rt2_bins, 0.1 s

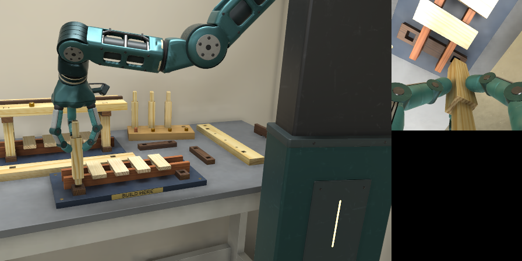R 106 508 134, -5 -1 -100, -96 -26 5, 21, tips 0 -16 151, 18 10 151, -17 10 151. Base. Camera -749 392 425, 94 -18 -28, -18 -98 5

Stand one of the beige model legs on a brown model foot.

0 129 128 127 128 129 128 246 128 128 128 128 128 128 128 128 128 128 128 128
